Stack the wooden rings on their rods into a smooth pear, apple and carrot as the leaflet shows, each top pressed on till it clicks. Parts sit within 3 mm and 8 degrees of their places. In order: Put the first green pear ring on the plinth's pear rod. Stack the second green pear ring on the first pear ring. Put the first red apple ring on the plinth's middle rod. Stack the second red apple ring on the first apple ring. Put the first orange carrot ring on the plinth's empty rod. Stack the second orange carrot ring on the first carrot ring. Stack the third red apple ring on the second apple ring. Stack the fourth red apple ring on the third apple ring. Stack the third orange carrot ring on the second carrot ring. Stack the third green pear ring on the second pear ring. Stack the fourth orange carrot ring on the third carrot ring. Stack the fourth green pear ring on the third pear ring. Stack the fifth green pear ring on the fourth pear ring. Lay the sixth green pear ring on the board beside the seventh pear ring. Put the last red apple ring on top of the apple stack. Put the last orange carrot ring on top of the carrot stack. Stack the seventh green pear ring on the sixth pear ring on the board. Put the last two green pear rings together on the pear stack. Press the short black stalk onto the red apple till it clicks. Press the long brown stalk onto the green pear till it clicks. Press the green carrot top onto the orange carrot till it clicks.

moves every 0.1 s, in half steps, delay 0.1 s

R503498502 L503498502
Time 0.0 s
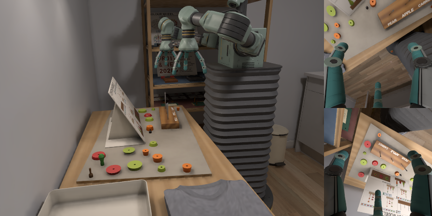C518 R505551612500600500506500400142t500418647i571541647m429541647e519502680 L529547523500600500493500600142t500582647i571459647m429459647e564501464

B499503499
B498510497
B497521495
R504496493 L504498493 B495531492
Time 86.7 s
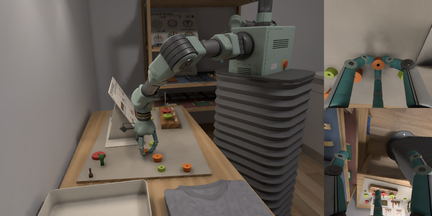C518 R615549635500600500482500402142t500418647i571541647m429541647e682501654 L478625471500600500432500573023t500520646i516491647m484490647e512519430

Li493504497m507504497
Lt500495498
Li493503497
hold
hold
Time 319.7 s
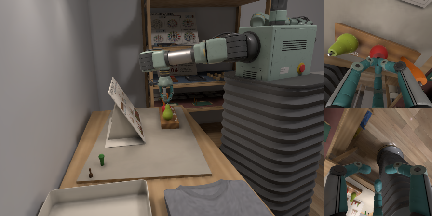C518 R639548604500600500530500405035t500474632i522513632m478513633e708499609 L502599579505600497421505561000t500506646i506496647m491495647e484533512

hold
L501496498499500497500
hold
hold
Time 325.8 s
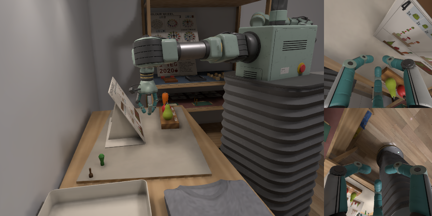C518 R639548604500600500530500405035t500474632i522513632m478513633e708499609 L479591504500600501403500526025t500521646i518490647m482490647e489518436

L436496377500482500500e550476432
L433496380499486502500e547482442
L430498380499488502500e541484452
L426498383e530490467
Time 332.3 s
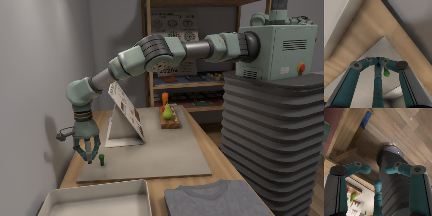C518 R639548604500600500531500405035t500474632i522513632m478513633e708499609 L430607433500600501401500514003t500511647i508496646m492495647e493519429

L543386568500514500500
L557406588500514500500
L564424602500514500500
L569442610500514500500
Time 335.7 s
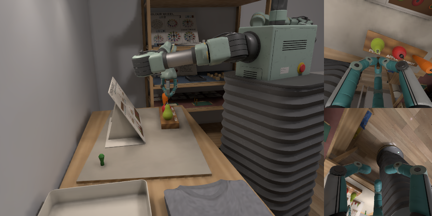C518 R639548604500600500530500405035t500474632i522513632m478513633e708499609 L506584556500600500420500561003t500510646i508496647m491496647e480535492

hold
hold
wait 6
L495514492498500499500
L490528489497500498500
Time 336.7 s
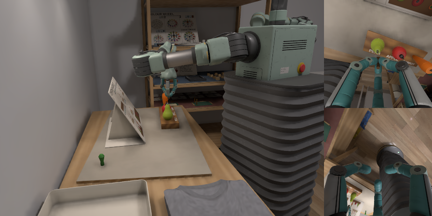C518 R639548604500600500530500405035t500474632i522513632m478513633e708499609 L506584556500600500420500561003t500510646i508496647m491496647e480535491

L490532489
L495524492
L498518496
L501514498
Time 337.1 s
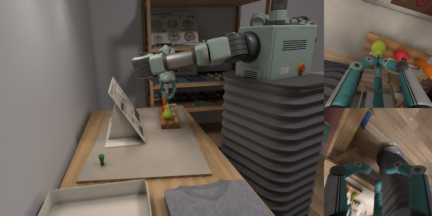C518 R639548604500600500531500405035t500474632i522513632m478513633e708499609 L504589555501600498420502561003t500510646i508496647m491496647e480536490

L501514498
L503514499
L501512498
hold
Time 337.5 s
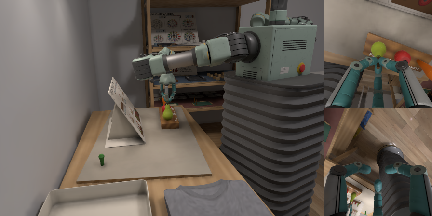C518 R639548604500600500530500405035t500474632i522513632m478513633e708499609 L504592555501600498420502561003t500510646i508496647m491496647e480538489

hold
hold
L501506498t500495497i494504497m506504497
L501510498
L501516498
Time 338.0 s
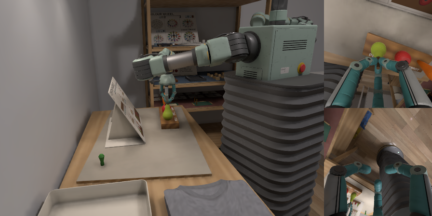C518 R639548604500600500530500405035t500474632i522513632m478513633e708499609 L504592555501600498420501561003t500510646i508496647m491496647e480538489

L501520498
hold
Lt500496498i492504496m507503496
hold
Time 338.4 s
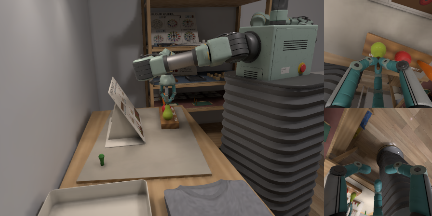C518 R639548604500600500531500405035t500474632i522513632m478513633e708499609 L504593555500600499420501560003t500510646i508496647m492496646e480539489

hold
L502510497
L502504497
L502498497
L502492497
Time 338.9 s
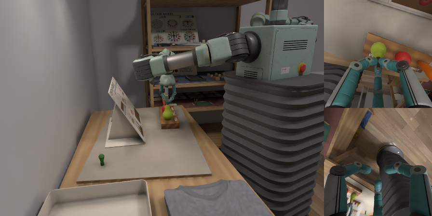C518 R639548604500600500531500405035t500474632i522513632m478513633e708499609 L504593555500600499420501560003t500510645i508496646m492496646e480539490

hold
Li493504496
L501494498t500495498i492504496m508504496
Lt500494497i491505495m509505495
Lt500493497i490505494
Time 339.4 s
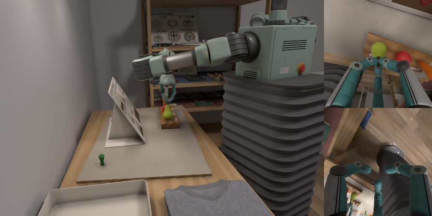C518 R639548604500600500530500405035t500474632i522513632m478513633e708499609 L504593555501600498420502561002t500510646i507496647m492496646e480538489

Lt500492496i489506493m511506494
L501494498t500491496m512507493
L501492498t500491495i488507492m513508492
Lt500490495i487508491m514508491
Lt500489494i486509490m515509490
Li485509489m516509489
Lt500488493i484510488m517510488
Lt500487493i483510488m518511488
Lt500486492i482511487m519511486
Lt500485491i481511486m520512485
L503496499i480511485m521512484
L503498499t500488493i484509489m516510489
Lt500496498i494503497m506503497
Lt500501500i501500500m499500500
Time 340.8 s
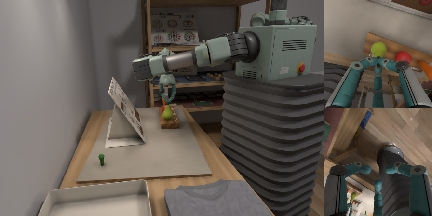C518 R639548604500600500531500405035t500474632i522513632m478513633e708499609 L504592555501600498420502560001t500509646i507496646m492496646e480538489

Lt500502500i502499500m498499500
Lt500503500i503498500m497498500
L502500497t500504500i503498500m496498500
Li503498500
Lt500502500i504498500m497498500
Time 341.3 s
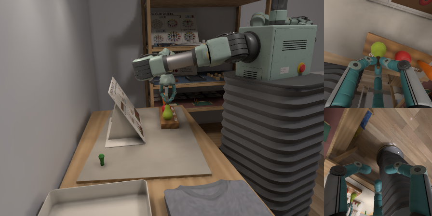C518 R639548604500600500530500405035t500474632i522513632m478513633e708499609 L504592555501600498420502561008t500513646i510495647m490494646e480538490

hold
hold
Lt500501500i501499500m499499500
Lt500501501
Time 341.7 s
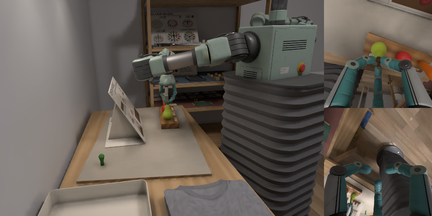C518 R639548604500600500530500405035t500474632i522513632m478513633e708499609 L504593555501600498420502561015t500516646i514492647m486492646e480538489

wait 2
L501488498502500501500
L501478498503500502500
L501456498
L501442491t500504500i503498500m497498500
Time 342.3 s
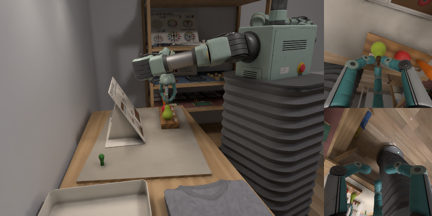C518 R639548604500600500530500405035t500474632i522513632m478513633e708499609 L504591555500600499420500561016t500516647i514492647m486492646e480538489

L490438459t500510500i509495500m491495500
L476448420i508495500
L465464388
L460478373
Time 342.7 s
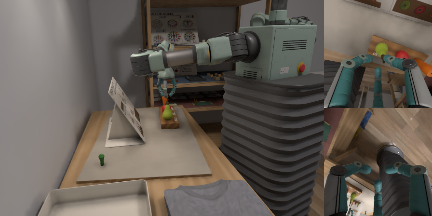C518 R639548604500600500531500405035t500474632i522513632m478513633e708499609 L502582547500600500420500561033t500525647i521488647m479488646e479533484

L459488367
L457492366500500500500
L456496368
L455496370
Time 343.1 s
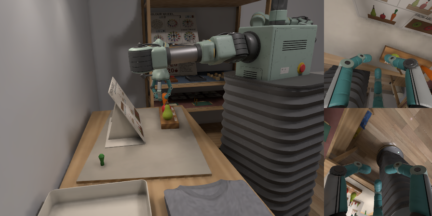C518 R639548604500600500530500405035t500474632i522513632m478513633e708499609 L494580526500600500420500561036t500526647i522487647m477487646e480526460

L450496374
L445496375
L436496377
L430496380
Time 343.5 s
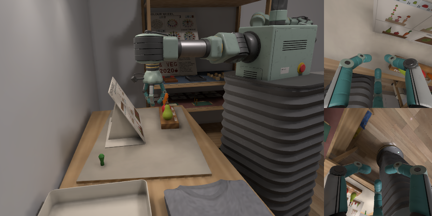C518 R639548604500600500530500405035t500474632i522513632m478513633e708499609 L486580505500600500420500561036t500526647i522487647m477487646e489516437

L425496384
L420498388e550466441
L414498392e540474457
L408498397e531482468
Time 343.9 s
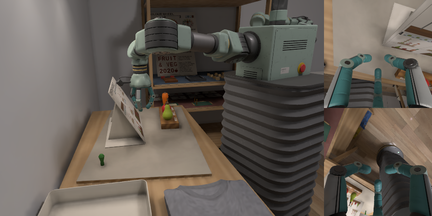C518 R639548604500600500531500405035t500474632i522513632m478513633e708499609 L473580486500600500420500561036t500526647i522487647m477487646e499507424

L403498401e518490483
L401500405e506498494
L401510409
L402522410
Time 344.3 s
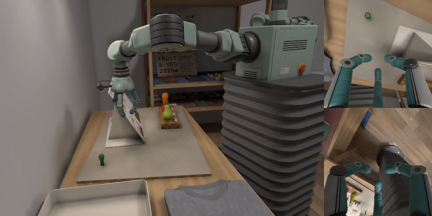C518 R639548604500600500531500405035t500474632i522513632m478513633e708499609 L456580470500600500420500561036t500526647i522487647m477487646e503505419

L408542416
L416560423
L431586437
L447602452
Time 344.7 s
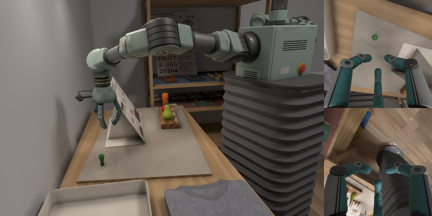C518 R639548604500600500530500405035t500474632i522513632m478513633e708499609 L441588457501600500420500561036t500526647i522487647m477487646e500507422

L467598470
L483582482
L494552491
hold
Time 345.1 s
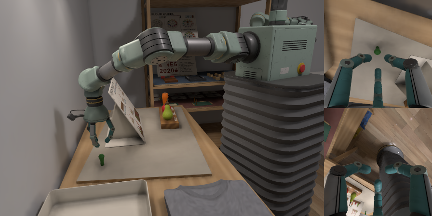C518 R639548604500600500530500405035t500474632i522513632m478513633e708499609 L435604452500600500420500561036t500526647i522487647m477487646e494514428

hold
hold
hold
hold
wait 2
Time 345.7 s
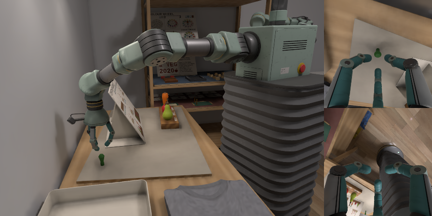C518 R639548604500600500530500405035t500474632i522513632m478513633e708499609 L435607451500600500420500561036t500526647i522487647m477487646e493515429

L504496500
hold
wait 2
L504522498
L505546499
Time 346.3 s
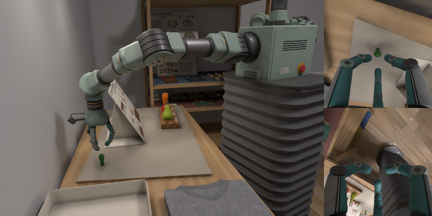C518 R639548604500600500531500405035t500474632i522513632m478513633e708499609 L435606452500600500420500561036t500526647i522487647m477487646e494515429

L505562499
L503564499
L503562499
L503558499
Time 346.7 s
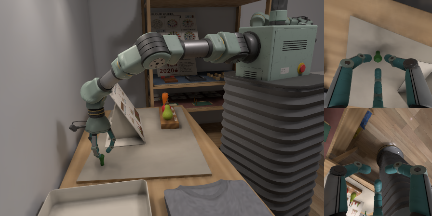C518 R639548604500600500530500405035t500474632i522513632m478513633e708499609 L435615451500600500420500561036t500526647i522487647m477487646e491518432

L503544499
L503526499
hold
hold
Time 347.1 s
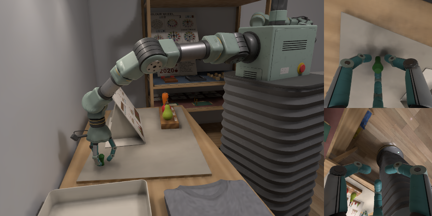C518 R639548604500600500531500405035t500474632i522513632m478513633e708499609 L435624452500600500420500561036t500526647i522487647m477487646e489521436

hold
Lt500495500i496502500m503502500
Lt500494500m504502500
Lt500494500i496503500m504502500
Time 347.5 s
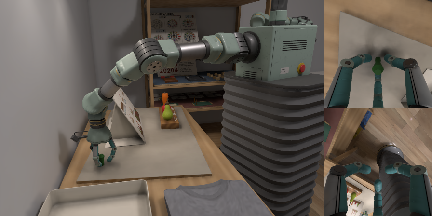C518 R639548604500600500530500405035t500474632i522513632m478513633e708499609 L435624452500600500420500561033t500524647i521488647m478488646e489522437

Lt500494500i496503500m504502500
Lt500494500i496503500m504502500
Lt500494500i495502500m504502500
Lt500494500i495502500m504502500
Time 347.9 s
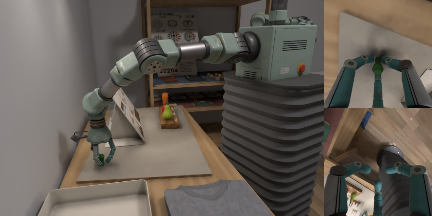C518 R639548604500600500530500405035t500474632i522513632m478513633e708499609 L435624452500600500420500561020t500516647i516491647m483490647e489522437

Lt500494500i495502500m504503500
Lt500494500i495503500m504503500
Lt500494500i495503500m504503500
Lt500498499i498501499m501501499
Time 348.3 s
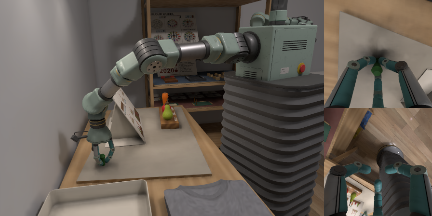C518 R639548604500600500530500405035t500474632i522513632m478513633e708499609 L435624452500600500420500561010t500510647i512493647m487492647e489522437

Lt500491495i489507493m511506494
Lt500484489i480512485m520511486
Lt500479486i474515480m526515481
hold
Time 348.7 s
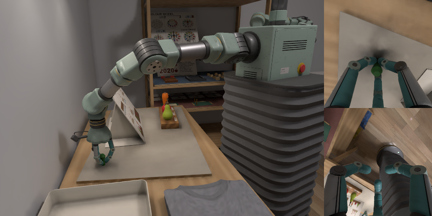C518 R639548604500600500530500405035t500474632i522513632m478513633e708499609 L435624452500600500420500561006t500508646i510494646m488493646e489522437

Lt500481488m525514482
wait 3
L503492499
L503486499
L501478498
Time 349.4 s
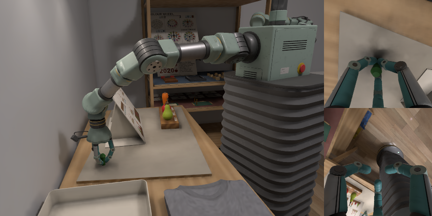C518 R639548604500600500530500405035t500474632i522513632m478513633e708499609 L435624452500600500420500561005t500507645i510494646m488493646e489522437

L501468498
L503454499
L503422499e520478463
L504390500
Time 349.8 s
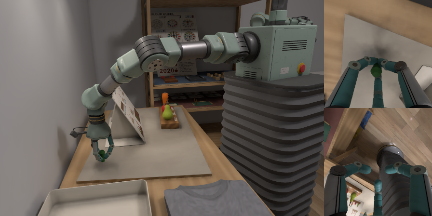C518 R639548604500600500530500405035t500474632i522513632m478513633e708499609 L435619452500600500421500561005t500507645i510494646m488493646e490520435

L507366504
L512358507t500482489i475513482m526513482
L519356519
L527360533
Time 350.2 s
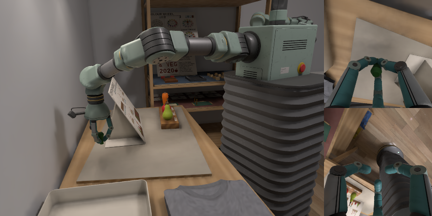C518 R639548604500600500530500405035t500474632i522513632m478513633e708499609 L436598452499600500420499561005t500507645i510494646m488493646e495513426

L539372552
L550384568i474512481e513470489
L563404585e508480495
L573422596e501488503
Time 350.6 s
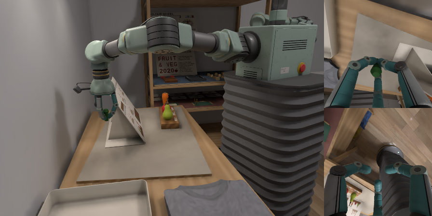C518 R639548604500600500531500405035t500474632i522513632m478513633e708499609 L442578461499600500420500561005t500507645i510494646m488493646e500506422

L579442604e491498511
L582460611
L584474616
L586486617
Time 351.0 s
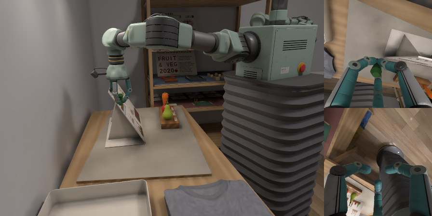C518 R639548604500600500530500405035t500474632i522513632m478513633e708499609 L455568479499600500420500561005t500506645i510494646m488493646e499505423

L584492619
L582496620
L578496622
L577498624
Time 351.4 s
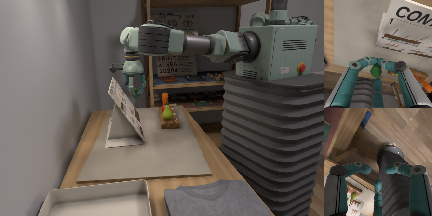C518 R639548604500600500531500405035t500474632i522513632m478513633e708499609 L468567499499600500420500561005t500506645i510494646m488493646e493509431

L573496626
L569498629t500483490i474512481m527513481
L564496630
L560496632e464558649
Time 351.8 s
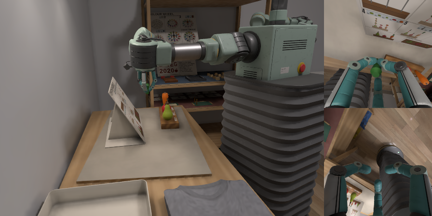C518 R639548604500600500530500405035t500474632i522513632m478513633e708499609 L479567520500600500420500561005t500506645i510494646m488493646e484521448

L556496635e473534652
L552496637e483516656
L548496637e493500655
L544496639e501490648
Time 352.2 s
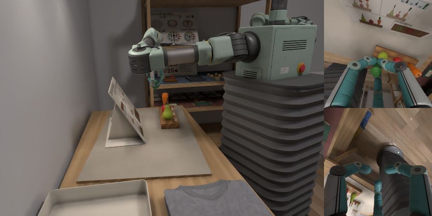C518 R639548604500600500530500405035t500474632i522513632m478513633e708499609 L488568542500600500420500561005t500506646i510494646m488493646e478528473

L540496639e511484644
L537498639
L535500638i473511481e528484639
L533504639e538486638
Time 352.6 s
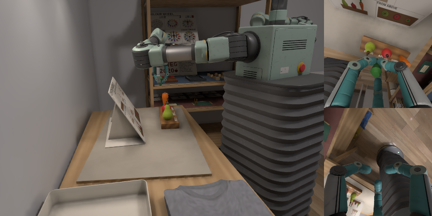C518 R639548604500600500530500405035t500474632i522513632m478513633e708499609 L494567566500600499420500560005t500506646i510494646m488493646e479526497

L533508639e546486633
L531514638e556494632
L530532633e564512626
L529546623
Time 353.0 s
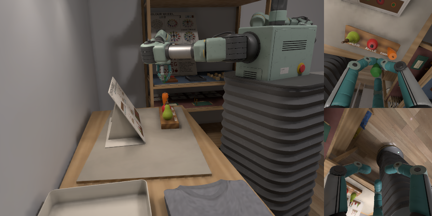C518 R639548604500600500530500405035t500474632i522513632m478513633e708499609 L499570589500600499420501560005t500506645i509494646m488493646e486524519

L522558595
L515562563
L507546530
Lt499484490m527512481
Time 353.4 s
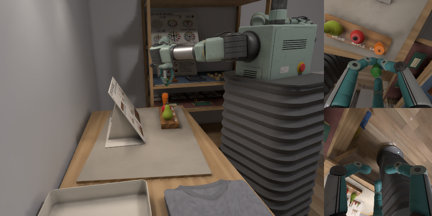C518 R639548604500600500530500405035t500474632i522513632m478513633e708498609 L503579605500600499420500561005t500506645i509494646m488493646e496528535

hold
hold
hold
hold
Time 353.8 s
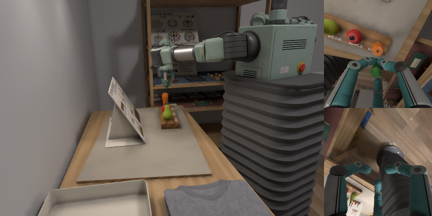C518 R639548604500600500530500405035t500474632i522513632m478513633e708498609 L503581606500600500420500561005t500506645i509494646m488493646e497530536

hold
hold
L499500495
Lt499485491
hold
